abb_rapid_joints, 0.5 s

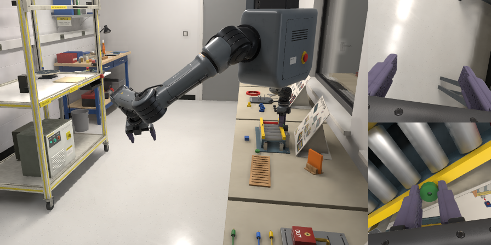R joints 34 36 68 21 42 -59 63, 297 -752 943, 0 0 -100, 14 -99 0, 27. L joints 37 44 -46 83 -65 -10 -126, 530 213 1070, 19 -50 -85, -80 -58 16, 94. Torso joints 687. Base. Camera -636 1269 1657, 62 -72 -31, -76 -65 0
T_ROB_R: MoveAbsJ [34.4,36.4,68.0,21.0,42.1,-59.2,62.7], vmax, fine, tool0;
T_ROB_R: g_MoveTo 26.7;
T_ROB_L: MoveAbsJ [37.1,43.9,-45.6,83.3,-64.8,-10.2,-126.3], vmax, fine, tool0;
T_ROB_L: g_MoveTo 94.0;
Set_torso [687.2];
Set_base [0.0,0.0,0.0];

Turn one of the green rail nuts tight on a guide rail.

T_ROB_R: MoveAbsJ [37.1,38.6,72.2,16.4,46.1,-53.8,112.4], vmax, fine, tool0;
T_ROB_R: g_MoveTo 41.7;
T_ROB_L: MoveAbsJ [37.1,44.1,-45.6,83.5,-64.9,-10.2,-126.2], vmax, fine, tool0;
